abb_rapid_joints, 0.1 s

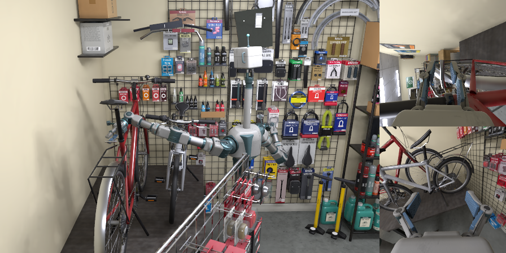R joints -28 29 74 116 -59 78 -36, 267 -514 1280, 87 49 -7, 45 -85 -27, 96. L joints 121 49 -114 31 -146 87 -12, 481 804 1510, -16 92 -37, 18 -34 -92, 34. Torso joints 552. Base. Camera -1154 2067 2274, 59 -74 -32, -78 -62 0
T_ROB_R: MoveAbsJ [-28.2,29.0,74.3,116.2,-59.2,77.7,-35.8], vmax, fine, tool0;
T_ROB_R: g_MoveTo 96.0;
T_ROB_L: MoveAbsJ [120.8,48.8,-114.2,31.4,-145.6,86.8,-12.4], vmax, fine, tool0;
T_ROB_L: g_MoveTo 34.4;
Set_torso [552.4];
Set_base [0.0,0.0,0.0];

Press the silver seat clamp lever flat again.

T_ROB_R: MoveAbsJ [-28.2,29.1,74.3,116.1,-59.2,77.7,-35.9], vmax, fine, tool0;
T_ROB_L: MoveAbsJ [119.6,48.5,-113.9,28.0,-145.4,83.4,-13.2], vmax, fine, tool0;
Set_base [0.1,-0.1,0.0];
